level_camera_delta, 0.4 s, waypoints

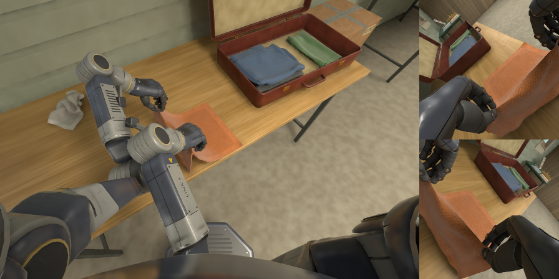R -69 558 293, 0 100 0, 56 0 83, 0, tips 17 45 122, 22 60 126, 4 59 125, -13 54 122, -27 56 109. L -186 554 444, 2 100 0, -91 2 -42, 0, tips 17 -43 123, 21 -57 126, 4 -55 125, -13 -50 122, -27 -52 109. Base. Head 0 60. Camera 1501, 0 87 50, 100 0 0

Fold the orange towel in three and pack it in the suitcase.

R500494500499499500499t502521490i498484494m501493497r500501500l500500500 L500494500500499501500t502477489i499517493m501506497r500499500l500499500 B500500500
